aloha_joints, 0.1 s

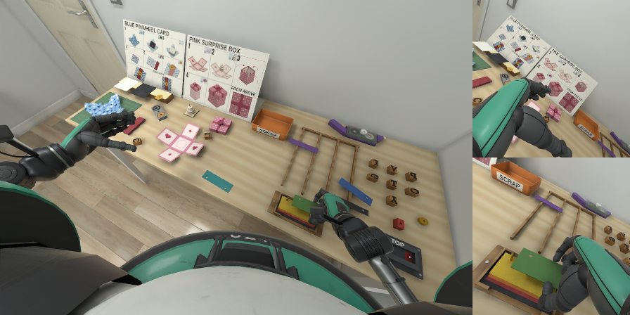R joints -46 29 -3 135 -4 -47 56, 275 -222 55, 11 24 -97, 94 -33 2, 24, tips 17 20 107, 17 73 108, 6 45 63, -11 44 56, -22 42 51. L joints -32 14 43 130 91 -57 21, 349 321 285, 43 -84 -34, -90 -44 -4, 96, tips 15 12 123, 21 -106 124, 4 -106 125, -13 -107 122, -28 -104 102. Torso joints 373. Base. Camera 80 8 618, 55 7 -84, 12 -99 0
[-0.557, 0.236, 0.749, 2.273, 1.583, -0.989, 0.360, 1.00, 0.015, 0.012, 0.123, 0.021, -0.106, 0.124, 0.004, -0.106, 0.125, -0.013, -0.107, 0.122, -0.028, -0.104, 0.102, -0.798, 0.508, -0.057, 2.357, -0.064, -0.829, 0.976, 0.25, 0.017, 0.020, 0.107, 0.017, 0.073, 0.108, 0.006, 0.045, 0.063, -0.011, 0.044, 0.056, -0.022, 0.042, 0.051, 0.373, 0.000, 0.000, 0.000]

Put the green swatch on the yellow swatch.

[-0.556, 0.237, 0.750, 2.271, 1.584, -0.989, 0.359, 1.00, 0.015, 0.012, 0.123, 0.021, -0.106, 0.124, 0.004, -0.106, 0.125, -0.013, -0.107, 0.122, -0.028, -0.104, 0.102, -0.795, 0.486, -0.077, 2.340, -0.070, -0.777, 0.981, 0.09, 0.017, 0.027, 0.105, 0.018, 0.067, 0.106, 0.006, 0.045, 0.063, -0.011, 0.044, 0.056, -0.022, 0.042, 0.052, 0.373, 0.000, 0.000, 0.000]
